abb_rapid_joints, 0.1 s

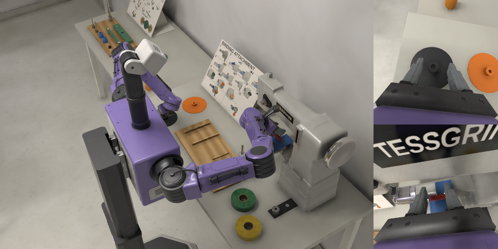R joints 98 19 68 92 27 69 70, 643 -16 264, 74 6 -67, 8 -100 0, 41. L joints 120 75 7 115 16 86 128, 316 540 71, -1 65 -76, 100 2 0, 58. Torso joints 826. Base. Camera -204 -1096 1627, 26 67 -70, 91 -42 -6
T_ROB_R: MoveAbsJ [98.4,19.1,67.8,91.7,26.9,69.1,70.0], vmax, fine, tool0;
T_ROB_R: g_MoveTo 40.6;
T_ROB_L: MoveAbsJ [120.3,74.7,6.8,115.0,15.9,85.7,127.8], vmax, fine, tool0;
T_ROB_L: g_MoveTo 58.0;
Set_torso [826.4];
Set_base [0.0,0.0,0.0];

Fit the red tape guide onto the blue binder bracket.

T_ROB_R: MoveAbsJ [97.8,18.9,67.6,91.2,26.5,68.7,70.5], vmax, fine, tool0;
T_ROB_R: g_MoveTo 30.6;
